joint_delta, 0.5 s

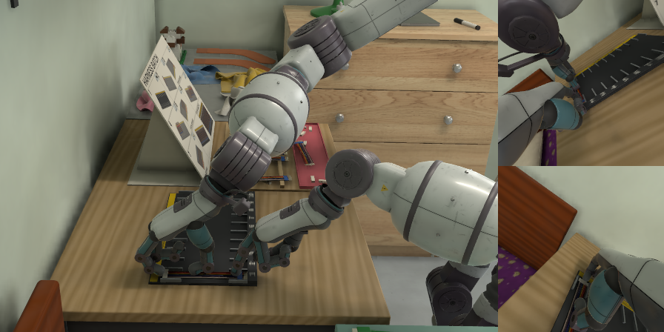R joints 69 0 -89 68 21 -67 79, 710 245 6, 0 1 -100, 100 5 0, 25, tips 24 27 133, 25 90 135, 9 55 93. L joints 6 38 -17 120 14 -67 33, 522 267 21, 0 1 -100, -100 -1 0, 0, tips 44 -96 117, 40 -137 150, 7 -50 81. Torso joints 543. Base. Camera 594 1237 697, -1 -91 -42, -100 0 3

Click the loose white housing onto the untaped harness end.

R497497496492495505501505t501494502i500497500m500500500 L490494496483487517501500t500500500i500502500m500500500 T499 B500500500
